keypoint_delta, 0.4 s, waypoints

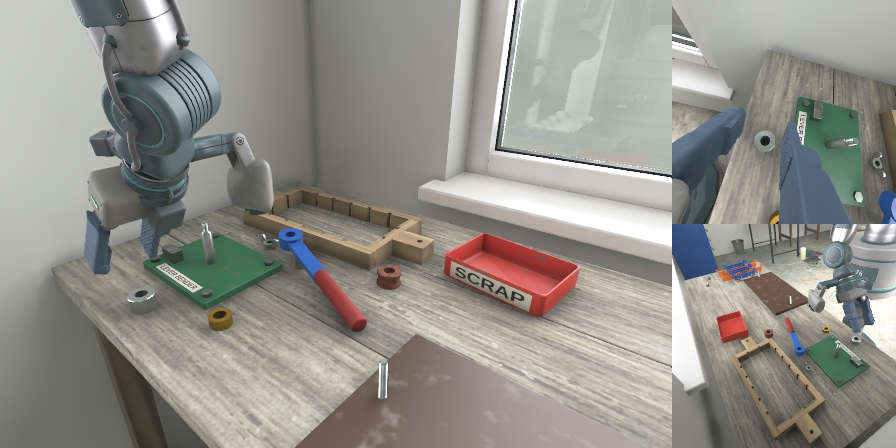R -260 246 484, -43 80 43, 71 0 71, 48. Camera 333, -1 42 91, 100 3 0

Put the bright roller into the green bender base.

R497567500
